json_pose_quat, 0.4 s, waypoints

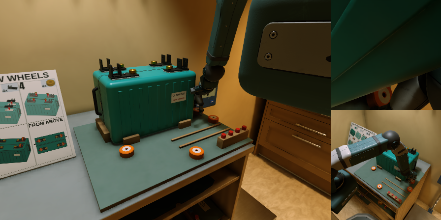R 565 -305 44, -4 -11 -99, 92 -39 0, 28, tips 15 16 124, 15 74 125, 7 44 66. Base. Camera 57 334 399, 69 -60 -41, -65 -76 1
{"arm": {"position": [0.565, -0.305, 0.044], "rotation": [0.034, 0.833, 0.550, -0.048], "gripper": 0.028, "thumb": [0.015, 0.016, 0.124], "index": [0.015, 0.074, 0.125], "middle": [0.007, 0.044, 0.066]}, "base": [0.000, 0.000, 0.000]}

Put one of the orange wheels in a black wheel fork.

{"arm": {"position": [0.563, -0.309, 0.124], "rotation": [0.041, 0.834, 0.548, -0.048], "gripper": 0.013, "thumb": [0.015, 0.023, 0.124], "index": [0.015, 0.067, 0.124], "middle": [0.007, 0.045, 0.064]}}
